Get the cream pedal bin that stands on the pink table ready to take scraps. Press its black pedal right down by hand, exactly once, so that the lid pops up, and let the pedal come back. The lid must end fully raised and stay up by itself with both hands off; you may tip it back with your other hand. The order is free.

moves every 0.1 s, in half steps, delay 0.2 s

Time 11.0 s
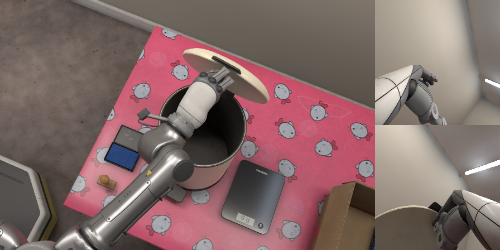C571 R533726364559546566531411534000t522547587i519549634m506548580r489543571e438724254 L352676461592483466472530409104t509510633i525388635m507387635r489387631e255770441

R526492542494502505500
R519492529497502503500i499504501
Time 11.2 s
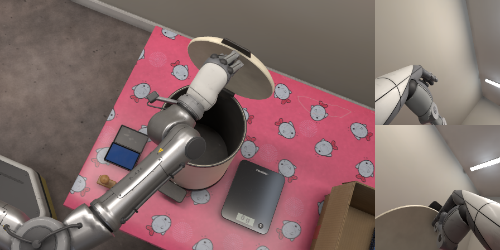C571 R538725372557552564535414539000t522547587i519549634m506548580r489543571e444714263 L352676461592483466472530409104t509510633i525388635m507387635r489387631e255770441

R510496513i500501500
hold
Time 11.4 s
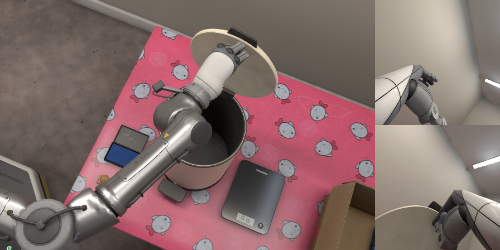C571 R540725377556554563536416540000t522547587i519552635m506548580r489543571e446709270 L352676461592483466472530409104t509510633i525388635m507387635r489387631e255770441

R497500497i500502501
Ri499503501 L499500501
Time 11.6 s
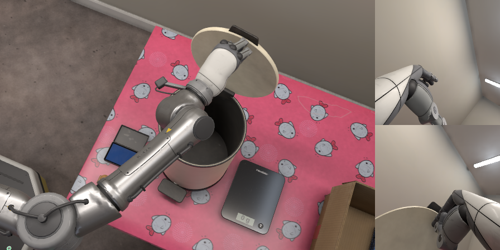C571 R541724377556554562537416540000t522547587i519548633m506548580r489543571e447708272 L352676460592483466472530409104t509510633i525388635m507387635r489387631e255770441

hold
Ri499504501e503498506
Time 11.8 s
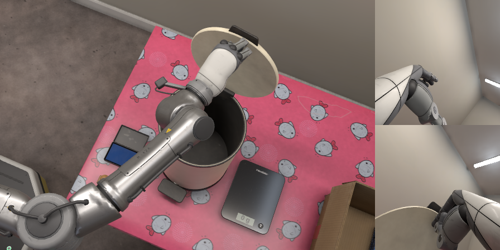C571 R541724377556554562537416540000t522547587i519548633m506548580r489543571e447708272 L352676460592483466472530409104t509510633i525388635m507387635r489387631e255770441

Re503490509
R497500500e502478514
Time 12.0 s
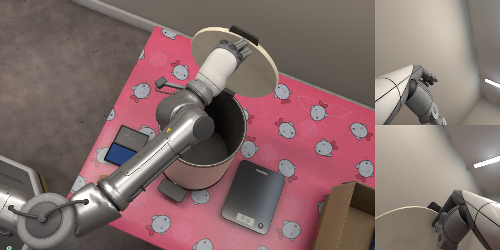C571 R541724377556554562537416540000t522547587i519548633m506548580r489543571e447708272 L352676460592483466472530409104t509510633i525388635m507387635r489387631e255770441

Ri499508502e501472516
Re500466517
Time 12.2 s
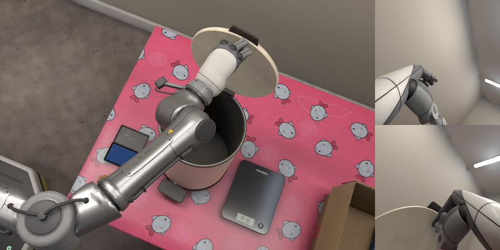C571 R541725377556554562537416540000t522547587i519548633m506548580r489543571e447707273 L352676460592483466472530409104t509510633i525388635m507387635r489387631e255770441

Ri498509503e498462518
Ri499507502e498460521
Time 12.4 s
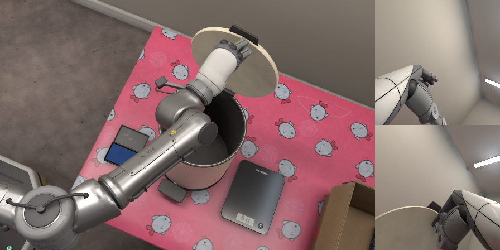C571 R541725378556555562537416540000t522547587i519548633m506548580r489543571e447703274 L352676460592483466472530409104t509510633i525388635m507387635r489387631e255770441

Re497460523
R496498496i499507502e497466520
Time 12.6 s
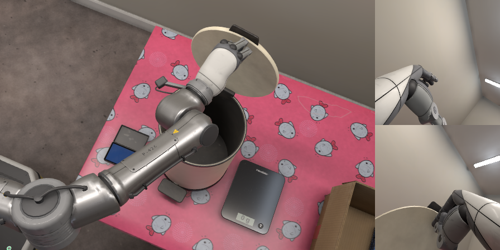C571 R541725378556555562537416540000t522547587i519549634m506548580r489543571e447699276 L352676460592483466472530409104t509510633i525388635m507387635r489387631e255770441

Ri498509503e498480513
Ri498510503
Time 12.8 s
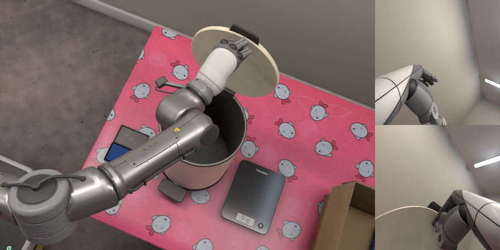C571 R541725378556554562537416540000t522547587i519550634m506548580r489543571e447694279 L352676460592483466472530409104t509510633i525388635m507387635r489387631e255770441

Ri498509503
Ri499507502 L496498498
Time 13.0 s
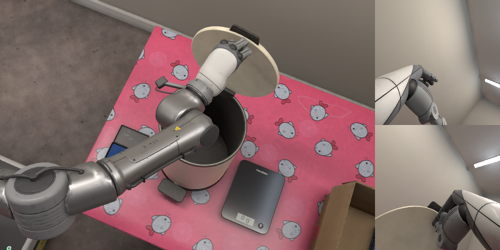C571 R541725378556555562537416540000t522547587i519551634m506548580r489543571e446691281 L352676460592483466472530409104t509510633i525388635m507387635r489387631e255770441

hold
Ri499506502
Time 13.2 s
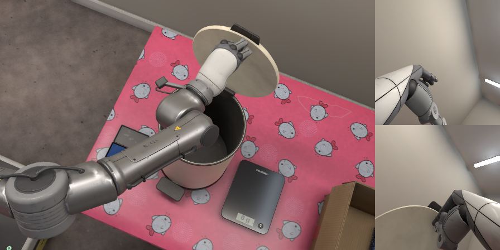C571 R542725378556555562537416540000t522547587i519552634m506548580r489543571e446690281 L352676460592483466472530409104t509510633i525388635m507387635r489387631e255770441

Ri499507502
hold
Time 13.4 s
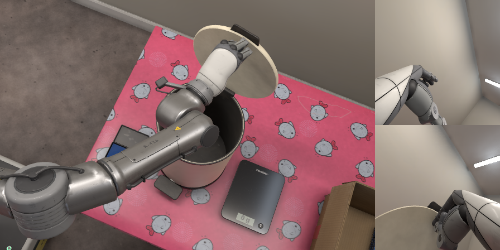C571 R542725378556555562537416540000t522547587i519551634m506548580r489543571e446690281 L352676460592483466472530409104t509510633i525388635m507387635r489387631e255770441

hold
R478494477499500501500e484448512
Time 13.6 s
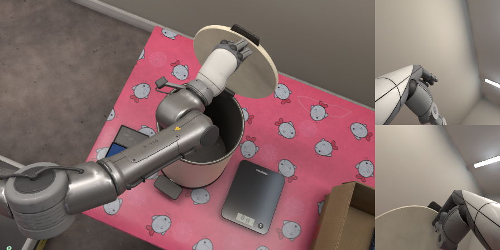C571 R542725378556555562537416540000t522547587i519551634m506548580r489543571e446690281 L352676460592483466472530409104t509510633i525388635m507387635r489387631e255770441

R460494452e471440484
R443486430496502501500i499502501e458434468
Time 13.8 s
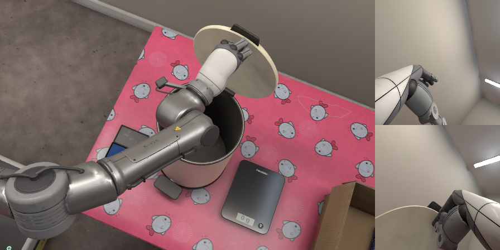C571 R541725377556555562537416540000t522547587i519551634m506548580r489543571e446690281 L352676460592483466472530409104t509510633i525388635m507387635r489387631e255770441

R428490412496500504500i500499500
R425486403496500504500i500497499
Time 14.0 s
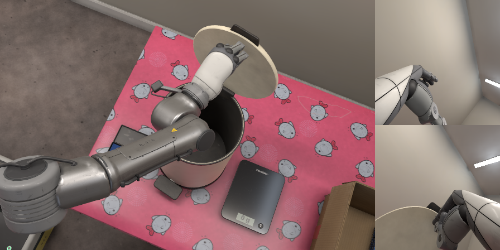C571 R538724374556556561537417542000t522547587i518554635m506548580r489543571e443683282 L352677461592483466472530409104t509510633i525388635m507387635r489387631e255770441

R429486416496500504500
R434488427496500504500e447440487
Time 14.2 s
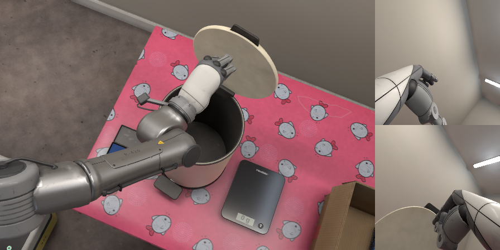C571 R530723363556557560539418543000t522547587i518554635m506548580r489543571e437673278 L352676461592483466472530409104t509510633i525388635m507387635r489387631e255770441

R438488435496498504500i500501500e448450486
R446488443 L499500501
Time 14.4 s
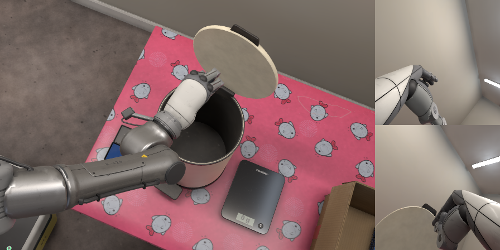C571 R522722354555559559540419543000t522547587i519551634m506548580r489543571e430664277 L352676460592483466472530409104t509510633i525388635m507387635r489387631e255770441

R457488455497498503500
R474492475i500502501
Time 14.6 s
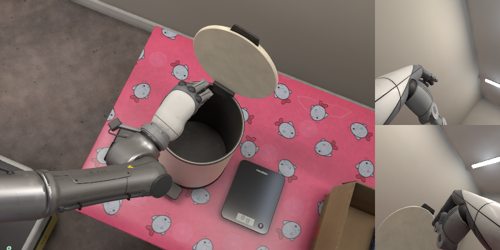C571 R516721347554560558541420545000t522547587i519550634m506548580r489543571e424658276 L352676461592483466472530409104t509510633i525388635m507387635r489387631e255770441

R489496491
hold
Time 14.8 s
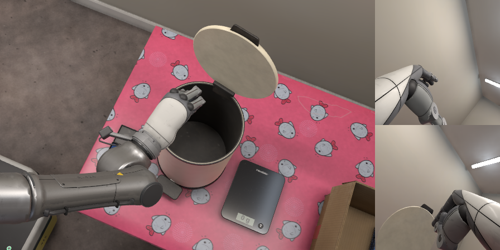C571 R513719343554561558541421545000t522547587i519549634m506548580r489543571e420654275 L352676460592483466472530409104t509510633i525388635m507387635r489387631e255770441

hold
hold
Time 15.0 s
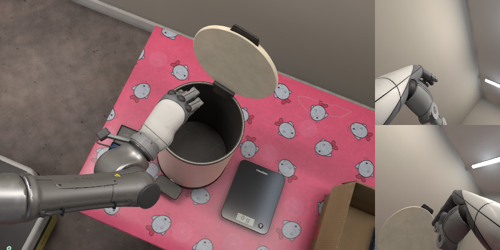C571 R512719343553561558541421546000t522547587i519551634m506548580r489543571e419654275 L352676460592483466472530409104t509510633i525388635m507387635r489387631e255770441

hold
hold
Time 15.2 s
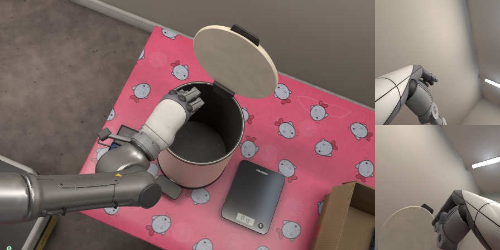C571 R513720343553562558541421546000t522547587i519551634m506548580r489543571e419654275 L352676461592483466472530409104t509510633i525388635m507387635r489387631e255770441

hold
hold
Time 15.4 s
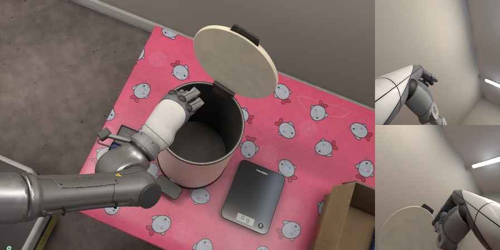C571 R512720343553562558541421546000t522547587i519551634m506548580r489543571e419654275 L352676460592483466472530409104t509510633i525388635m507387635r489387631e255770441

hold
hold
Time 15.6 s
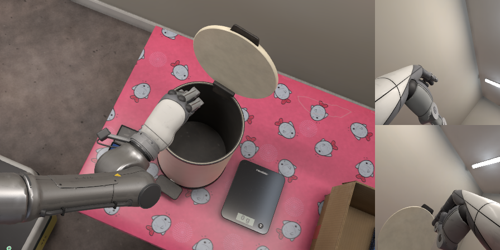C571 R512720343553562558541421546000t522547587i519551634m506548580r489543571e419654275 L352676460592483466472530409104t509510633i525388635m507387635r489387631e255770441

hold
hold
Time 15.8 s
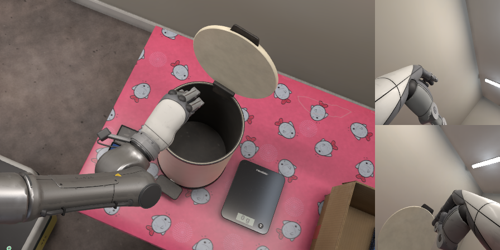C571 R512720343553562558541421546000t522547587i519551634m506548580r489543571e419654275 L352676460592483466472530409104t509510633i525388635m507387635r489387631e255770441

hold
hold
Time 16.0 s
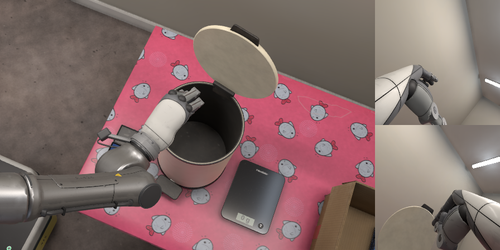C571 R512720343553562558541421546000t522547587i519551634m506548580r489543571e419654275 L352676460592483466472530409104t509510633i525388635m507387635r489387631e255770441

hold
hold
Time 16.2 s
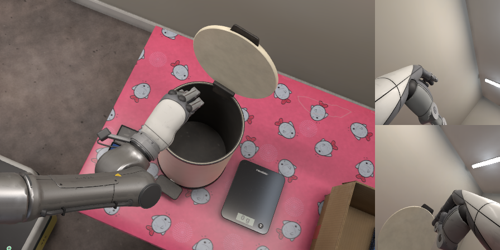C571 R512720343553562558541421546000t522547587i519551634m506548580r489543571e419654275 L352676460592483466472530409104t509510633i525388635m507387635r489387631e255770441

done
